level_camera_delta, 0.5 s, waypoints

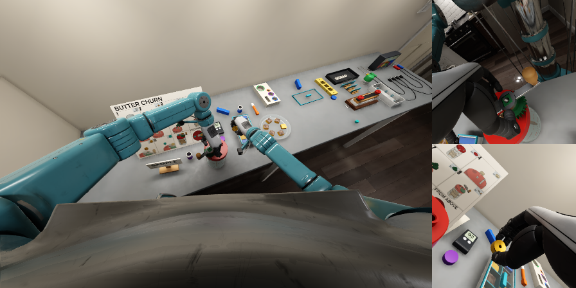R 98 599 426, -17 90 40, -34 -44 83, 20, tips 13 28 124, 24 62 126, 6 63 125. L -25 572 290, -12 99 -1, -67 -7 73, 27, tips 16 -18 107, 16 -76 108, 6 -44 74. Base. Head -3 61. Camera 742, 0 87 49, 100 0 0

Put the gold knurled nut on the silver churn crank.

R500500500500500500486t503517495i498489496m501494497 L500427500500500500501t499500500i500500500m500500499 B500500500 E500500
